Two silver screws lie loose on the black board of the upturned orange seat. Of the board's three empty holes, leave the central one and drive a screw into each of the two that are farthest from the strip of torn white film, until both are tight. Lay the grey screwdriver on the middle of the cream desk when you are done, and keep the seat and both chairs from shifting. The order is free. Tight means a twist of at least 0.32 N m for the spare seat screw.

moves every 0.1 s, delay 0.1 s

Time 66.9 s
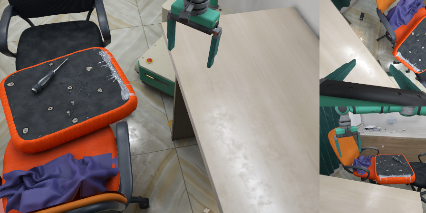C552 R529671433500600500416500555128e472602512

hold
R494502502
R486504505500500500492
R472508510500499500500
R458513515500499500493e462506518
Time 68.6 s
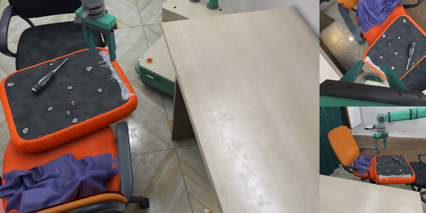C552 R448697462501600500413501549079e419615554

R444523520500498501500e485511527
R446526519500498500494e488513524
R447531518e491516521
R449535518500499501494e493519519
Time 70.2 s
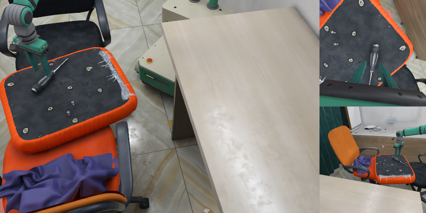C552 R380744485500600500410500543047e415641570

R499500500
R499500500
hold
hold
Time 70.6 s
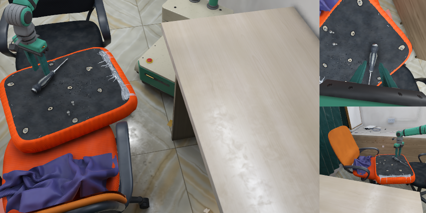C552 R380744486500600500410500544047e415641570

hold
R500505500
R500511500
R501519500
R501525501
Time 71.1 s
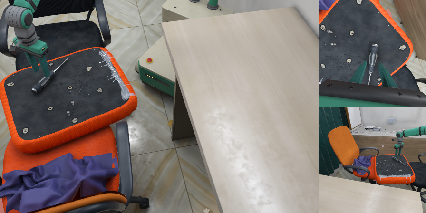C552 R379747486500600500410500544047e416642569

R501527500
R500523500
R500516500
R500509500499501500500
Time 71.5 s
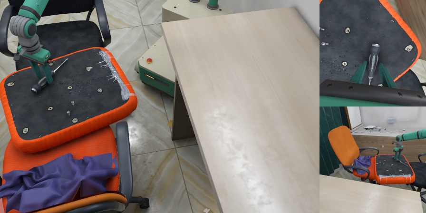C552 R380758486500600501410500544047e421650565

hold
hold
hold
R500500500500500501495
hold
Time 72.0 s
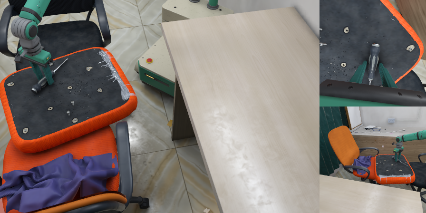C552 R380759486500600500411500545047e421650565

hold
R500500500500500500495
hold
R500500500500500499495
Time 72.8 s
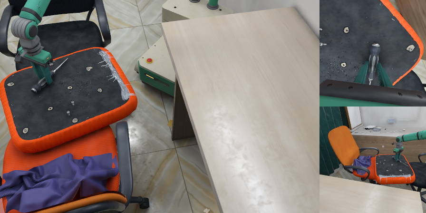C552 R380759486500600500411500545033e421650565

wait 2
R501496500e497494500
R503492501
R509490503
R518491506
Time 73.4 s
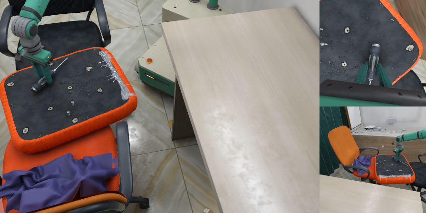C552 R381757486500600500411500545033e419648568

R526494509
R530499510
R525505508
R516508505
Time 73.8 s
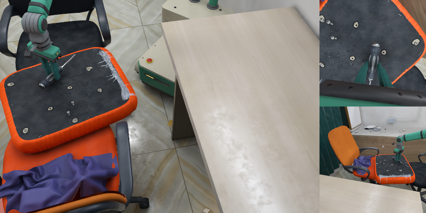C552 R391755489499600500411500545033e415647576

R508508502
R503506500500500500515
R500503500
R500501500
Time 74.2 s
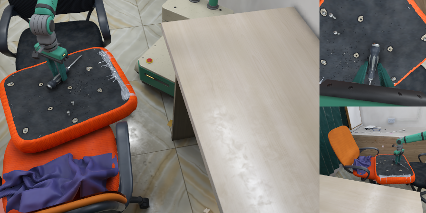C552 R395758491500600500411500545048e415649578

hold
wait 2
R500494500e498493499
R501488499
R502480496
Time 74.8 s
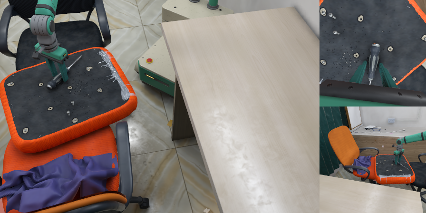C552 R395757490500600500411500545048e414647578

R505477491499500501495
R511479480497501502500
R517485468495502503493e502493487
R523492457493503504500e507497479
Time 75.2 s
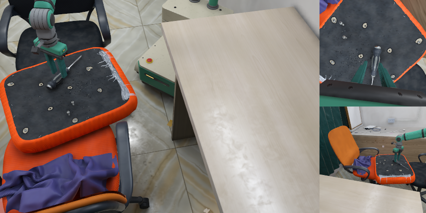C552 R398749486498600497411499545043e413644577

R527498451492503504494e511501475
R528501450491503504500e514504473
R526502453492502504497
R520505463493502504500
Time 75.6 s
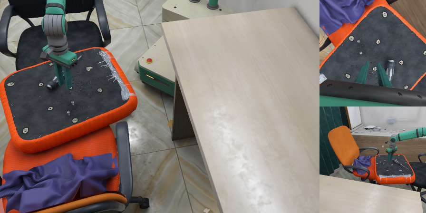C552 R410747464491599485413500550027e420644563

R514508474495502503500
R507508486497501501500
R503508494
R500505499
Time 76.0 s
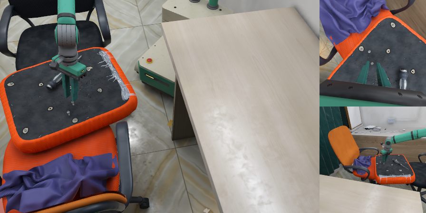C552 R415751454488597480414500551027e424647559

hold
hold
hold
R499503500
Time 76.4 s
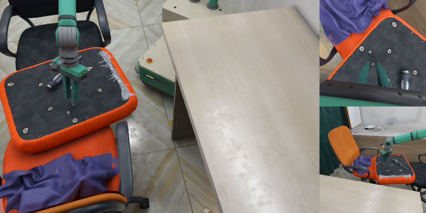C552 R415751454488597480414500551027e424648559

R499506500
R500510499
R499511500e503504497
R499510500e502502498
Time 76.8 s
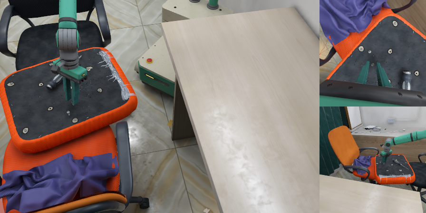C552 R415755454488597480414500551027e425649558

R500506500
hold
R500501500
hold
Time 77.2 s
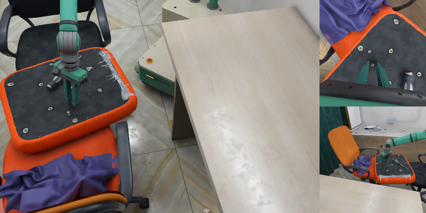C552 R415757454488597480414500551027e426650557

hold
hold
R501500499
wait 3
R500500500500500500492
hold
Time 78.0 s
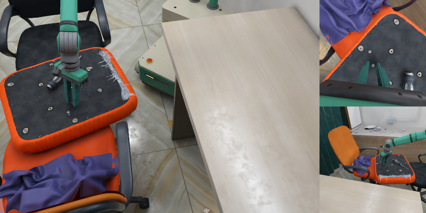C552 R415757453488597480414500551027e426650557

R500500500500500500492
R500500500500500500492
R500500500500500500494
hold
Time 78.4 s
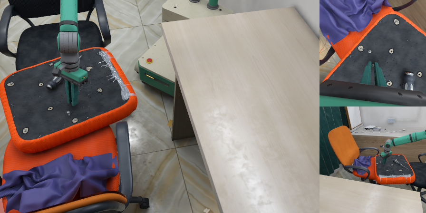C552 R415757453488597480414500551012e426650557

hold
R499500500500500500496
hold
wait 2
R500494500
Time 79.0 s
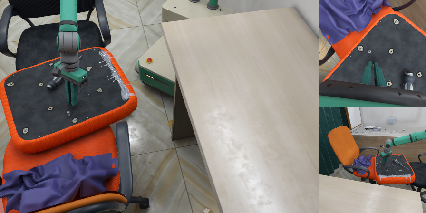C552 R415757453488597480414500551011e426650557

R497487499
R486483497499499500500
R475484495499497499500
R462489493500496499500
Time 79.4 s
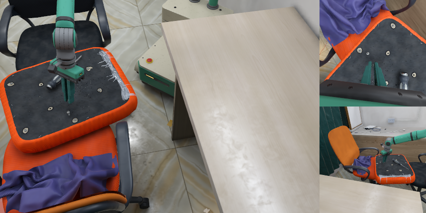C552 R411752453488597479414501550011e425648558

R455497491500495499500
R460505491499496500500
R471509494499497501500
R486510497
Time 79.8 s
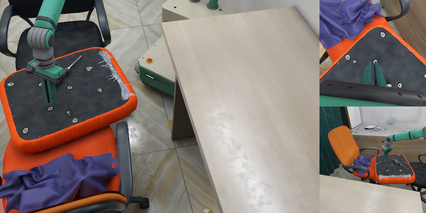C552 R393752449492597478410502544011e431649550

R495508499
hold
R500501500
hold
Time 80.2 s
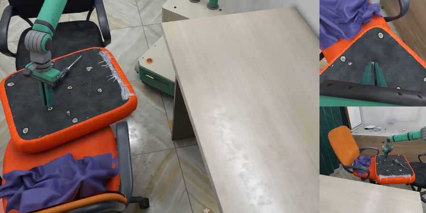C552 R392754449491597478410502544011e432650549

hold
R500502500500500499500
R500504500
R500505500
R500504500
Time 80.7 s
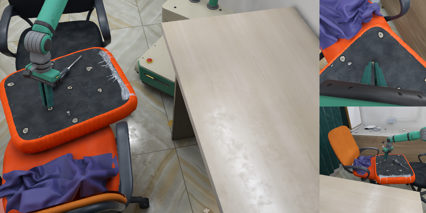C552 R392755449492597478410502544011e434651548

R500503500
R500502500
hold
hold
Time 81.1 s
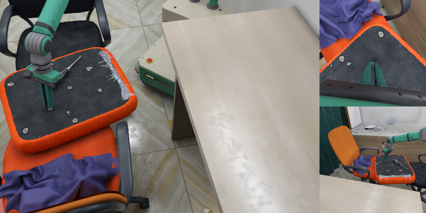C552 R392756449492597477410502544011e434652547

R500500500
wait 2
R500501499499500499500
hold
R500502500
R500502500
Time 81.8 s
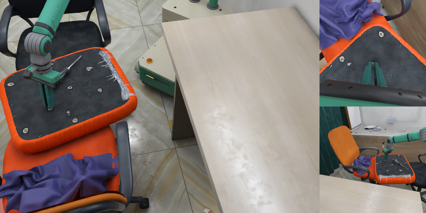C552 R392757448493597477410504544011e435652547

R500502500
R500501500500501500500
R500501500500502500500
R500501500500504500500
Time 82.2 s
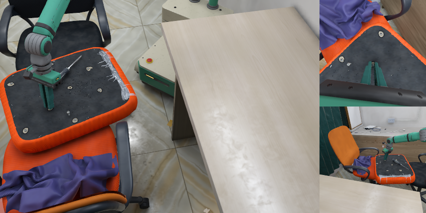C552 R392757448492597477411504545011e435653547

R500501500500507500500
R500501500500509500500
R500501500500509500500e500496498
R500501500500509500500
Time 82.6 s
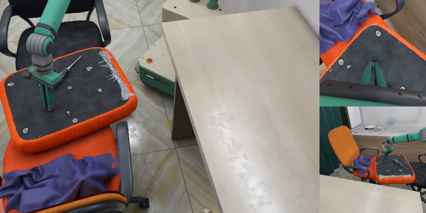C552 R392757448490597478416504554011e435653547

R500501500500509500500
R500501500500509500500
R500501500500509500500
R500501500500509500500
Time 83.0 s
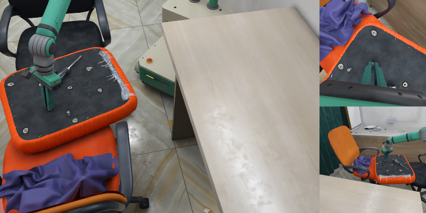C552 R392757449486597480425503566011e435651546

R500501500500508500500
R500501500500506500500
hold
hold
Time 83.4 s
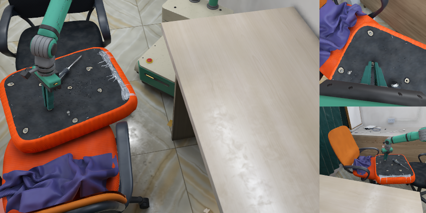C552 R392757449485597481431503572011e436651545

R500500500
R500499500
R500498500
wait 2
R500499500
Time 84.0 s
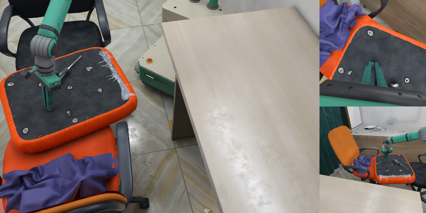C552 R392757449485597481431503572011e435651545

R500500500500500500515
hold
hold
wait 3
R500494500
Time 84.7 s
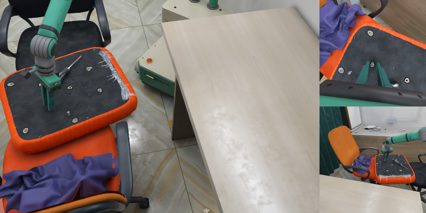C552 R392757449485597481431503572026e436651545

R502487500
R507480498501497500500
R516477494501493500500
R531482488502488500500e496487498
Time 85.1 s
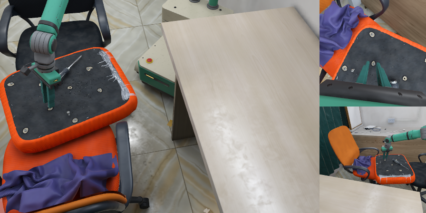C552 R394751448485597481429503570026e432649548

R541492485503484500500e504491490
R541501484503484500500
R532508488502488500500
R519510493501493500500
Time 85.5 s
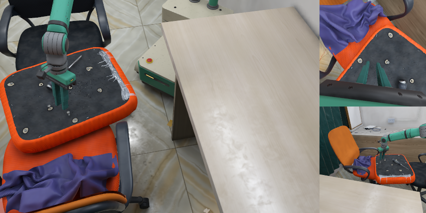C552 R410749442489598482415500553026e433645545

R508509497
R502504499500499499500
R500501500
hold
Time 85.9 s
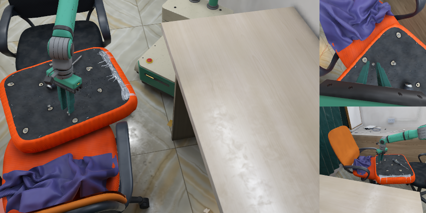C552 R413751441490598482413500549026e436647543

hold
R499503500
R499506500
R500510500
R499512500
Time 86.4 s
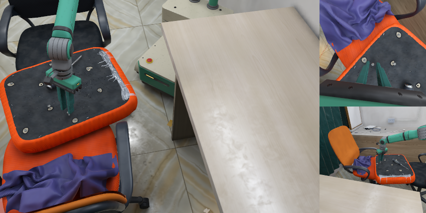C552 R413753441490598482413500549026e437648542

R500510500
R499506500
hold
hold
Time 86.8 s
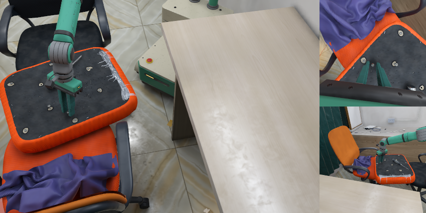C552 R413757441490598482413500549026e439651541

hold
R500500500500500500492
hold
R500500500500500500492
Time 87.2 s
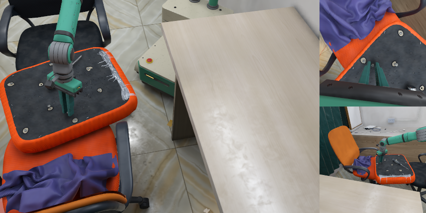C552 R413757441490598482413500549018e439651541

hold
R500500500500500500495
hold
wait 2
R500493500
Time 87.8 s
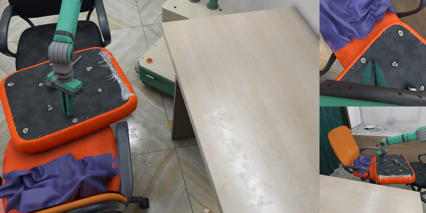C552 R413757441490598482413500549011e440651541

R499484501
R494476506e481484511
R488474514500501500500
R475481527501502500500
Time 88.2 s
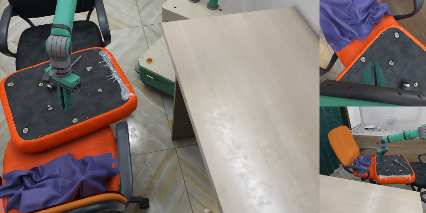C552 R410748443489598482413500550011e432645546

R465491538501503500500
R459497546501504500500e470495541
R456499549501504501500e472494542
R454499549501504501500e476496541
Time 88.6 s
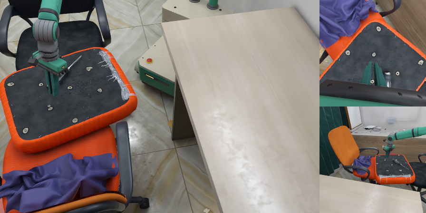C552 R396746459488598483416499554011e422644559

R456501548501504501500e481498539
R463504541501503500500e487501532
R472509531501502500500e493504522
R483515518e499507510
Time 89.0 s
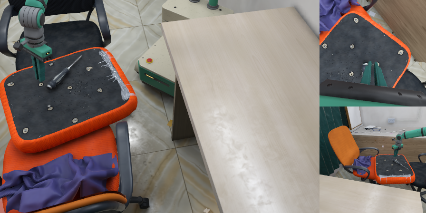C552 R377747480486598485419498558011e413643577

R493518508500501501500
R498515502
R500510500
hold
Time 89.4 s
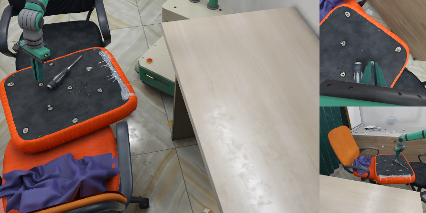C552 R375754482485598485419497559011e414647577

R500501500
hold
R500500500
hold
R500502499
R499503499
